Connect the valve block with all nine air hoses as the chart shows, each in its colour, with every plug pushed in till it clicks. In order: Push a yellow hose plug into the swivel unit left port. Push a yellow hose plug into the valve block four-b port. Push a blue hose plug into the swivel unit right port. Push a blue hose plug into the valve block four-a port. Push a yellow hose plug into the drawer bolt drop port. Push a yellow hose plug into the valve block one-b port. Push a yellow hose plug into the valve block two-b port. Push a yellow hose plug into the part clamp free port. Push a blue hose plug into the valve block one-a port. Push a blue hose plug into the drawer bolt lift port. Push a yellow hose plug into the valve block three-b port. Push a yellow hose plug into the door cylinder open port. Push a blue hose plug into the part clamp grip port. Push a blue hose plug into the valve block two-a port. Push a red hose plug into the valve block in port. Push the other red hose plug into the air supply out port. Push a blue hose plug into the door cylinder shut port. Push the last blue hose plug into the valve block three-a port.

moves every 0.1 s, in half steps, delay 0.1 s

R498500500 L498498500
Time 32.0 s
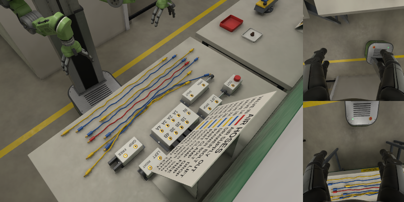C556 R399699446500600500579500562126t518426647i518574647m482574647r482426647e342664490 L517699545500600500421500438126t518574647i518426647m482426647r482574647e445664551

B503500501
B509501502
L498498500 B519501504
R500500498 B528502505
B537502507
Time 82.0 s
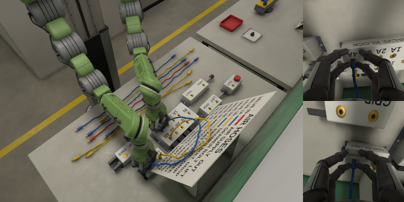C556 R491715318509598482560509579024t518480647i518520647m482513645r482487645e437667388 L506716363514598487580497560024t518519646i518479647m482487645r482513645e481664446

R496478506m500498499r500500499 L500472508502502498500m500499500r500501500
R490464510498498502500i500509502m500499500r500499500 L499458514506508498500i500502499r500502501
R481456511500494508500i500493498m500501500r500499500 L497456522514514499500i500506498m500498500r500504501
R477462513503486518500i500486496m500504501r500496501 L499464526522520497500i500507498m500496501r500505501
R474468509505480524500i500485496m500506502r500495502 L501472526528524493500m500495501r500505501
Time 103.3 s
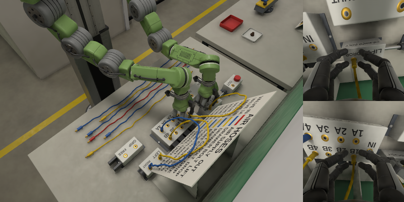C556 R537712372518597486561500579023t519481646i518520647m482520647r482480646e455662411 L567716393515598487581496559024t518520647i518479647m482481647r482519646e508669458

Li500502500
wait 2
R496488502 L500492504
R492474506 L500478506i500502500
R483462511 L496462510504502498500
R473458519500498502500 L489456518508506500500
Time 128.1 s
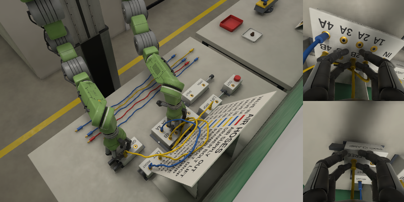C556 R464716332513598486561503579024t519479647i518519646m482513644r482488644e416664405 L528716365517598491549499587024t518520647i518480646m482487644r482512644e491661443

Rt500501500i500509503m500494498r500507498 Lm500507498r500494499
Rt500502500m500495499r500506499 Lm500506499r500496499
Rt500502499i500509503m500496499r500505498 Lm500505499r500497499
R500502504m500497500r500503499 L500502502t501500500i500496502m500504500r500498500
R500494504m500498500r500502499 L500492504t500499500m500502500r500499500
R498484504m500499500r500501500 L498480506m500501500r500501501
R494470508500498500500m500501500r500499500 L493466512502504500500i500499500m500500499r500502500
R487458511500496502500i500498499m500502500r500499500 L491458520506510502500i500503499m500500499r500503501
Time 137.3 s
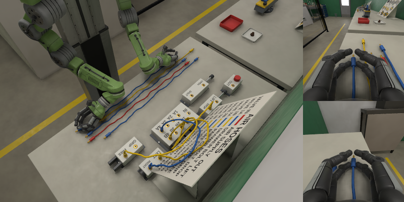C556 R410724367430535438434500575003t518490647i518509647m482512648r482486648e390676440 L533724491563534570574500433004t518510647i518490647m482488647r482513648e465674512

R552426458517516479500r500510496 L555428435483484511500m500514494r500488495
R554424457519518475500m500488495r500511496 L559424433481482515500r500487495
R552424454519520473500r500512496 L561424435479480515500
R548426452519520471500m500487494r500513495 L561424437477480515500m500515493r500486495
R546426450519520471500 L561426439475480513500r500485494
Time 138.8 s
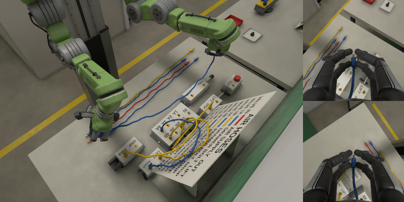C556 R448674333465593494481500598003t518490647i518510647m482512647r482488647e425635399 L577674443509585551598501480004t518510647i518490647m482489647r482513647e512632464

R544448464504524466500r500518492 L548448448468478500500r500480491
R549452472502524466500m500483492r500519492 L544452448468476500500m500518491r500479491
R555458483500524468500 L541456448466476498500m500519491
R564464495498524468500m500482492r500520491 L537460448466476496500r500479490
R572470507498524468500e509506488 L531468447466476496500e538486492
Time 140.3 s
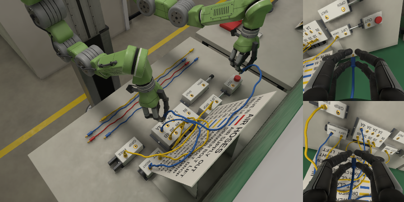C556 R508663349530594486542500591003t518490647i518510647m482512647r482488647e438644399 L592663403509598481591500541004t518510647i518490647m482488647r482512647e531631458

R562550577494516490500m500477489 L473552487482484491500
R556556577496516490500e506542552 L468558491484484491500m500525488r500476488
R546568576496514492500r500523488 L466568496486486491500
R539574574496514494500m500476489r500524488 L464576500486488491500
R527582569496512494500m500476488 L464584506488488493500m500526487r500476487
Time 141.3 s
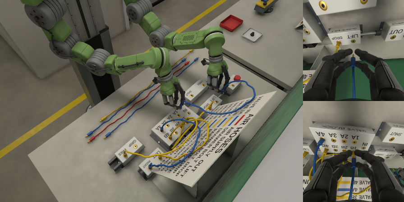C556 R527699381535590474560500580003t518490647i518510647m482512647r482488647e438670422 L579698403526590465581500559004t518510647i518490647m482488647r482511647e510673469

R494518506 L492518506m500528486
R494510504500500500500m500473487 L494510504m500528485r500474486
R496502502r500526487 L496504502
Rm500473486r500526486 Lm500529485
hold
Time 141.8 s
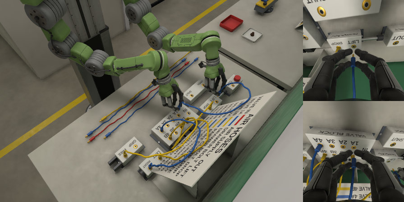C556 R526703383535590474561500579003t518490647i518510647m482512647r482488647e435673423 L577703404526590465581500559004t518510647i518490647m482488647r482511647e507677472

Rm500472486r500527486
Lm500530484r500473486
Rm500472485 Lr500473485
Rr500527485
R496496500m500471485r500528485 L496496500
Lm500531483r500472485
Rm500471484
hold
Rm500470484r500529484 L498498500m500532483
Lm500532482r500471484
hold
Rm500469483 Lm500532482
hold
R498500502r500530483e500490500 L498500502m500533482e496490502
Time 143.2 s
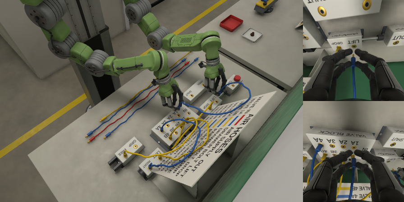C556 R525703382535590474561500579003t518490647i518510647m482512647r482488647e435673423 L577702404526590465581500559004t518510647i518490647m482488647r482512647e507677471

R502520500496500502500 L500520500502498500500m500533481r500470483
R506544500494500502500m500469482 L504546496504498500500
R504550500494500502500m500468482 L504552496506500500500
R502534500r500531483 L502534498m500534481
R498520500r500531482 L498518502
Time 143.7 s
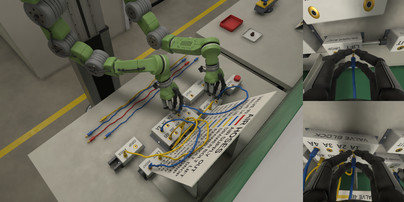C556 R527710382534589471561503579003t518490647i518510647m482512647r482488647e434674424 L578711403525591468580498559004t518510647i518490647m482488647r482512647e506676472

R496514502 L496514502m500534480r500469483
R496510502m500467481 L496510502r500469482
R496510502r500532482 L496510502
R498508500 Lm500535480
Rr500532481 Lr500468482
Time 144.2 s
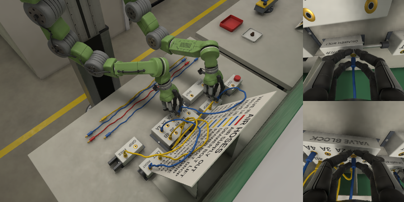C556 R527714382534589470561503579003t518490647i518510647m482512647r482488647e434675425 L578714403526591468580498559004t518510647i518490647m482488647r482512647e506677472

Rm500467480 L500504500m500535479
hold
Rm500466480r500533481 Lr500468481
R498502500508500508500 L498502500508500506500
R498500500517500521500 L498500500517500515500r500467481
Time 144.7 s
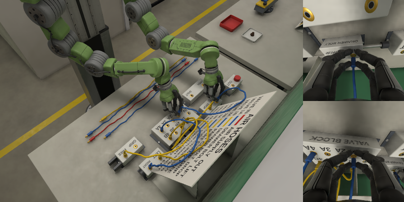C556 R527714382534589471561503579003t518490647i518510647m482512647r482488647e434675424 L578714403526591468580498559004t518510647i518490647m482488647r482512647e506677472

R502498498523502529500r500533480 L500500498525500519500
R502498496523502531500m500466479 L502500498527500519500
R500504500517500523500r500534480 L498506500519500515500r500467480
R496516502509500512500m500465479 L494516504
R494526504r500534480 L492526506m500535479r500466480
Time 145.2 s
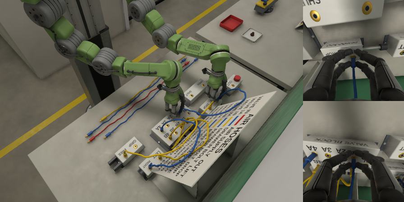C556 R527714382515598485561503579003t518490647i518510647m482511647r482488647e446665418 L578714403513598484581499559004t518510647i518490647m482489647r482512647e513667464

R494534504 L494534506
R496534502 L496532504
Rr500535480 Lm500535479
R496518500 L496518502
R496510500t500499500i500502500m500467481r500534480 L498508500t500501500i500499500m500534479
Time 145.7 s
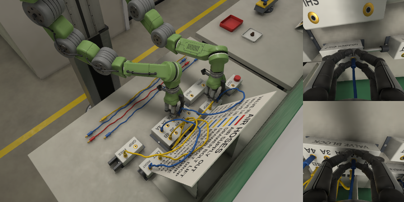C556 R527716382515598485561503579003t518490647i518509647m482511646r482488646e446665418 L578716403514598483581498559004t518510647i518490647m482489646r482512647e513667464

R498506500t500493500i500508500m500473483r500529482 L498506500t500507500i500493500m500528482r500472482
Rt500490500i500510500m500477484r500525483 L498506502504500502500t500509500i500491500m500524483r500476483
Rt500492500m500478485r500524484 Lt500508500m500523484r500477484
Rm500479486r500522485 Li500495500m500521486r500479486
R496504502i500505501m500480488r500521487 Li500495501m500520488r500480488
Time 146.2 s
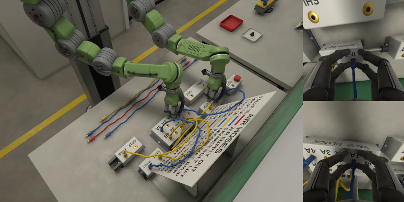C556 R527716382514598486561503579019t518481647i518516646m482512644r482488644e447665418 L578716403513598485581498559017t518518646i518484646m482488644r482512644e513667464

Ri500505501m500481490r500520489 Li500495501m500519489r500481489
Ri500506501m500483491r500518490 Lt500502500i500494501m500518490r500482490
Ri500506502m500484492r500517491 Lt500503501i500494502m500517492r500483492
Ri500506502m500485493r500516492 Li500493502m500516493r500485493
Ri500506502m500486494r500515493 Lt500503501m500515494r500486494
Rt501499500m500487495r500514494 Lm500513494r500487494
Ri500507502m500489496r500512495 Li500494502m500512495r500488495
Ri500507503m500490497r500511496 Lm500511496r500490496
Rm500491497r500510497 Lm500510497r500491497
Rt499500500i500507503m500492498r500509498 Li500494503m500509498r500492498
Rm500493498r500507498 Lm500508498r500493498
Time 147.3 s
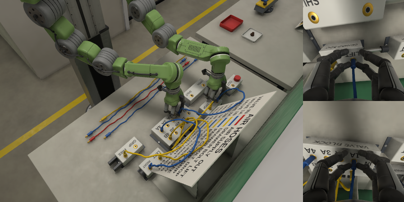C556 R527716382513598486561503579023t519480647i518519646m482513644r482488644e447665418 L578716403512598486581498559024t518521647i518481646m482487644r482513644e514667463

Rm500494499r500506498 Lt500499500m500506498r500494499
Rm500496499r500505498 Lm500505499r500496499
Rm500497500r500503499 Lt500498500m500504499r500497500
R498496502m500498500r500502499 L496496502m500503499r500498499
R496484504m500499500r500501500 L496484502i500495501m500502499r500499500
R490470504500496502500m500499500r500500501 L494468508502502500500m500501500r500500499
R482458505500492504500i500498499m500501500r500499500 L491454516506506500500i500502499m500499500r500501500
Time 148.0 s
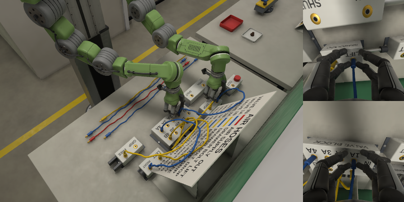C556 R526714383513598487561503579029t518480647i518525649m482514645r482486645e446665418 L578715404512598486581499559027t518519647i518476648m482487645r482514645e514667464

R474458505502484510500i500495498m500502500r500498500 L487456525514512503500i500504499m500498501r500503501
R472470503503476518500m500505501r500495501 L487464527522520503500i500505499m500495502r500505502
R470476499503472524500m500505501r500495501 L489472529528524503500i500503499m500494502r500505502
R468480496503470526500t500501500i500498499m500503501r500497501 L489476531530526503500t500499500i500503499m500497501r500502501
R464480498501470528500t500502500i500496499m500497500r500502500 L486480539532526504500m500499500r500501500
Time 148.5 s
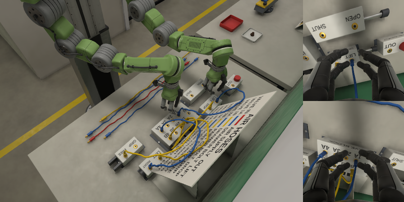C556 R520706383502599490545508589024t518480647i518520647m482518646r482482646e447659417 L575706410509600500589492546023t518519647i518480647m482482647r482518647e515662462

R458480498499470528500t500501500i500499500m500500501r500499500 L482480547532526502500
R450482500499470528500t500503499i500496499m500496499r500503499 L479480555532524500500
R442484497499472528500t500501500i500500501m500502500r500499500 L477480561532524500500
R436486495497472528500r500499501 L477484569532524500500
R432488493495472528500 L477488573532526500500
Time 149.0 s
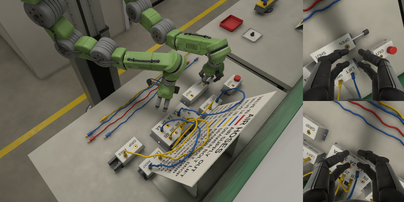C556 R508702382481597487517516597019t518483646i518518646m482516646r482483646e448650417 L572701424512596524596483522020t518518647i518481647m482482647r482518646e512659462

R424490490495472528500 L476492579532526500500
R418492488495472530500 L476492585534524500500
R411494486495472530500 L476496591534524498500
R405496483493472530500e455506516 L474498593534524498500
R399498481492474532500 L474500595532526500500
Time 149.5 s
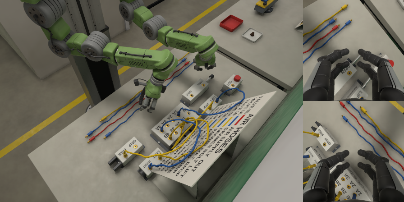C556 R488699379464590476488521597020t518482646i518518647m482518646r482482647e439645421 L567699446521587545598479495020t518518647i518481647m482482647r482518646e502659470

R393502479492474532500e443528517 L475502597532524500500
R391504477492476532500e437538519 L477506597534524498500
R391508477492476532500e435542521 L477508595534524498500
R391508475492476534500 L478508589532524498500
R391512475492478534500 L480514585532524498500
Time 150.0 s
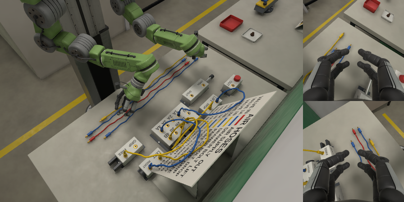C556 R461700374449577461461520590020t518482646i518518647m482518646r482482647e423652426 L562700470534572561593482469020t518518647i518481647m482482647r482518646e488666484

R393516473490478534500e433558523 L482516577532526496500e441488557
R399520473490478534500e433560525 L483518571532526496500e443486555
R405522475488480535500e461532514 L485522561532524496500e448506550
R415526478488482535500 L485526553532524494500
R433528483488482535500e455532520 L488524539530526493500e473512527
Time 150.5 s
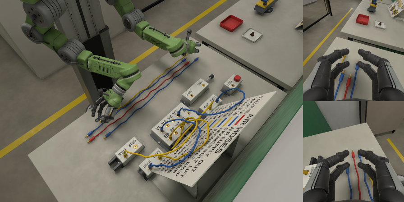C556 R435704367438557446441511580020t518482646i518518647m482518646r482482647e406664432 L558704488550553569583491446020t518518647i518481647m482482647r482518646e474669499

R447534487488482535500 L491530532528526493500
R466532492489486529500 L493526520524522493500
R482526497491490524500 L494520510518518493500
R494516500495496514500 L496512502510512494500
R498506500498498506500 L498506502
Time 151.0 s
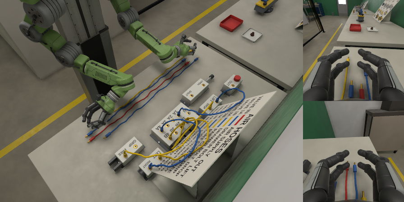C556 R425711364433535435430500572020t518482646i518518647m482518646r482482647e399670436 L557710494566535567571500430020t518518647i518481647m482482647r482518646e466672507

hold
hold
R498500502
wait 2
R500502502 L500500502
hold
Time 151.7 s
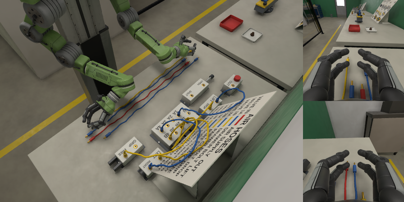C556 R425711364433534434430500571020t518482646i518518647m482518646r482482647e399671435 L557711494567534566570500429020t518518647i518481647m482482647r482518646e465672508

hold
L498500502
hold
B499502500
B495511500
B489525500
B484536500
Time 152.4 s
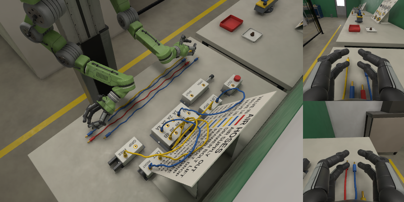C556 R426712365433535434430500571020t518482646i518518647m482518646r482482647e400671437 L557711495567534566570500429020t518518647i518481647m482482647r482518646e465672510

B483537500
B487528500
hold
hold
hold
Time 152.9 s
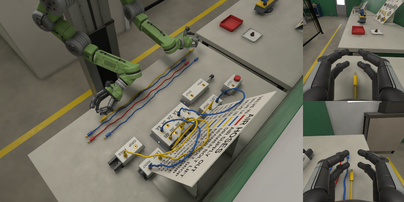C556 R433710383433533434430501571020t518482646i518518647m482518646r482482647e406671452 L565712513567535566570499429020t518518647i518481647m482482647r482518646e471672525

hold
hold
hold
hold
hold
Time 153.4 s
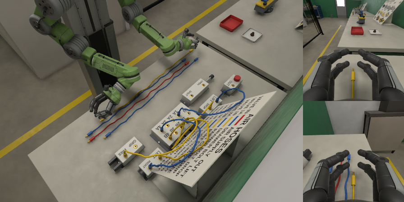C556 R431712379433535434430500571020t518482646i518518647m482518646r482482647e405671451 L563711509567534566570500429020t518518647i518481647m482482647r482518646e471672524

Le502508498
hold
hold
R506510506500506500500 L494510492
R519526517500514500500 L487530481
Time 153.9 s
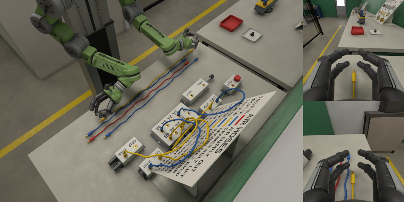C556 R432712379433534434430500571020t518482646i518518647m482518646r482482647e405671451 L563711509567534566570500429020t518518647i518481647m482482647r482518646e471673524

R525542517500518500500 L485548479
R520552511500518500500 L491558484
R508550506502512498500 L494552490
R500538502 L496540496500502500500
R494524506 L496526500
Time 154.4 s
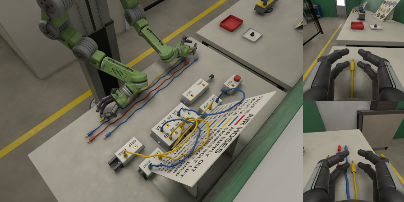C556 R436722383425534443440500580020t518482646i518518647m482518646r482482647e416674447 L561722505567534566571500429020t518518647i518481647m482482647r482518646e474676521

R487514513 L496514502
R487510513500500500500 L498508502
R494510508 L500506502
R500510502 L500504502
R500506500
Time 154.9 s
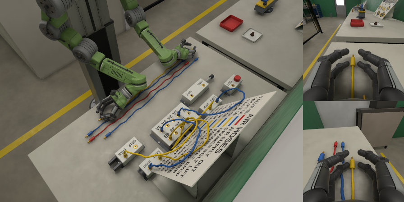C556 R434726384425534444440500580020t518482646i518518647m482518646r482482647e416675447 L561727505567534566570500429020t518518647i518481647m482482647r482518646e474678520

hold
R498504502i500498500r500501500 Lt500499500
Rt500505500i500494500m500495500r500505500 Lt500494500i500505500m500505500r500495500
hold
Ri500494499r500506499 Lt500494500i500505500
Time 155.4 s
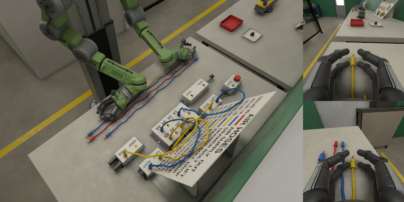C556 R434726384425534443440501580015t518485647i518515647m482517647r482483647e416676447 L561727506567534566570500428015t518515647i518483647m482483647r482517647e474678521

Rt500505500i500494499m500495500r500507499 Lt500494500i500505500m500506500r500495500
Rt500505500i500494500m500495500r500507499 Lt500494500i500505500m500506500r500495500
Ri500495500m500495500r500507499 Lt500494500i500505500m500503500r500498500
Rt500505500i500495500m500497500r500502499 Lt500495500i500505500m500501499r500500499
Rt500502500i500497500r500505499 Lt500499500i500502500m500504499r500497499
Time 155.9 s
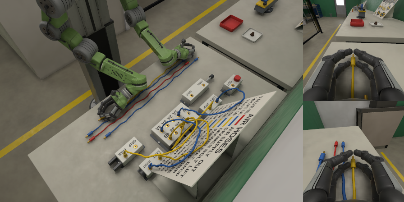C556 R435726384425535443440501580000t518492646i518508647m482512647r482484648e416676447 L561727505567534566570500428000t518506647i518490647m482486648r482513647e474678521

Rt500498500i500503500m500497499r500507498 Lt500504500i500499500m500505499
Rr500508498 Lm500506498r500495499
Rm500497499r500510498 Lm500507498r500495499
Rm500496499r500510497 Lm500508498r500494499
Rr500511497 Lm500508498
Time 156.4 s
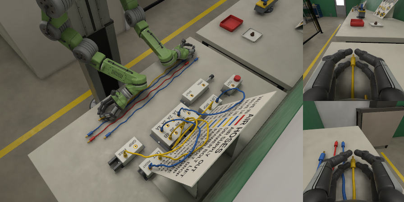C556 R435726384425535443440501580003t518490647i518510647m482512647r482485648e416676447 L561727505567534566570500428003t518509647i518490647m482486648r482513647e474678521

Rm500495498r500512496 Lm500509498r500494499
Rr500512496 Lm500510497r500493498
Rr500513496
Rm500494498r500513495 Lm500511496r500492497
R502500498r500514495 L502496496
R513490489 L506486490m500512495r500491497
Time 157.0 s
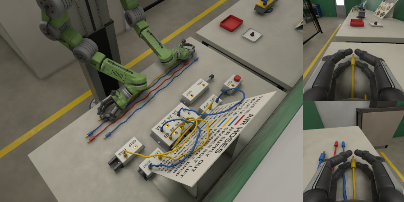C556 R435726384425535443440501580004t518490647i518510647m482512647r482486648e416676447 L561727505567534566570500428003t518510647i518490647m482487648r482513648e474678521

R533472472504504496500m500492497r500514494 L515468479498496502500r500491496
R554450453509512488500m500490496 L524450467492492508500m500512495r500490496
R565436443513518481500m500489496r500513494 L528438459487486511500m500513494r500490495
R567434441515522477500m500488495 L530434459483484515500r500489495
R561436445515524473500m500487495 L532436461483482515500m500513494
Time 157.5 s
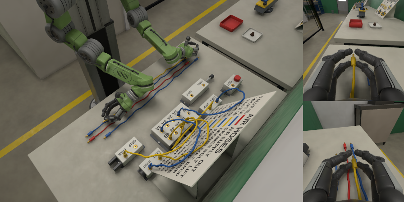C556 R444718376424543451446500584004t518490647i518510647m482515648r482490647e426671440 L565718499562540567574500432003t518510647i518490647m482488648r482513648e479675515

R555436445515526471500m500486494 L532436463481482515500m500513494r500487495
R548436448513526471500m500485494 L534436466481482513500
R544436450511526471500m500484494 L534436466479482513500m500513494r500486495
R542440452509528470500m500484493 L534438466479482513500m500514494
R540442454509528470500m500483493 L534440468479480513500r500485494
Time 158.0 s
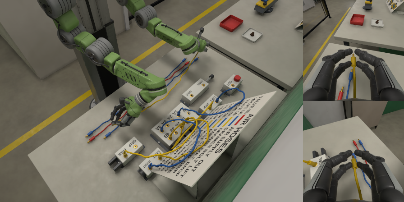C556 R459703362428565475467500594004t518490647i518510647m482515648r482490647e441655424 L573703489545558568583500444003t518510647i518490647m482488647r482513647e491666503

R538442458508526468500m500482493 L536440468477480511500r500484494
R536442462506526468500m500482493 L536442468477482511500
R532442465504528468500m500481492 L533444470478482509500m500515494r500483493
R529444469501528470500m500481492 L531444469476482509500
R527448471499528470500m500480491r500514494 L531446469476480509500r500482493
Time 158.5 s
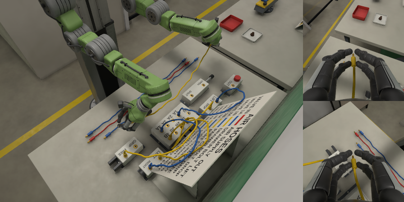C556 R469689352445583495491499600004t518490647i518510647m482513648r482489647e448638409 L582688480527574562591500459003t518510647i518490647m482488647r482513647e507652492

R527450473499528470500 L532446467476480509500m500516493r500482492
R527452477497528470500m500480491r500515494 L529450469476480507500r500482492
R527454483497530470500m500479491 L529452469474482505500r500481492
R528454491495530470500 L527454471474482505500m500517493
R528456497493530472500m500479490r500516493 L525456471474480505500m500518492r500481491
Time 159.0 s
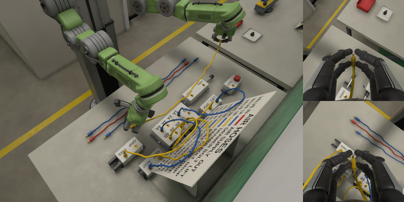C556 R478677345468594506516500599004t518490647i518510647m482512647r482488647e448627400 L590676471512587548597500476003t518510647i518490647m482488647r482512647e521636486

R532460504491530474500m500479490r500517493 L523458471472480503500r500480491
R536464508491530474500m500479490 L519462469472480501500
R537468514491530474500r500518493 L516466467472480501500
R539472518489532475500m500478489r500518492 L510468462472478501500m500519491r500479490
R541476524489532477500r500519492e501524520 L504472460472478499500
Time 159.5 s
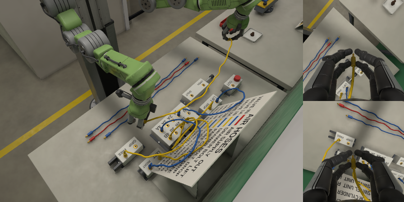C556 R488668345492600503542500591004t518490647i518510647m482512647r482487647e445628401 L596667462502596528600500494003t518510647i518490647m482488647r482512647e531625485

R545478530487532477500 L496478456472478499500m500520491
R546484534487532477500m500478489r500520491e505532528 L490484453472478497500r500478490e508502498
R548488538485532479500 L484488451472478497500
R550496540485532481500r500521490e510534537 L478498451472478495500m500521490r500478489e498516498
R552504543485534483500m500477489 L470504449470478495500r500477489
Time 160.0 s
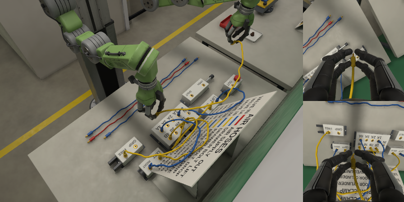C556 R501663352511599491566500575004t518490647i518510647m482511647r482487648e446636408 L596662449499600505599500514003t518510647i518490647m482488647r482512647e533624485

R554512543485536485500r500522490 L464514446470478493500
R552524544483536487500m500477488e522550541 L457526446472476491500m500522490e488554499
R552536541482536489500r500523489 L448538448472476491500m500522489r500476488
R548552534484536489500 L438552451471476489500
R539566524486534491500m500476488 L432570461473476489500m500523489
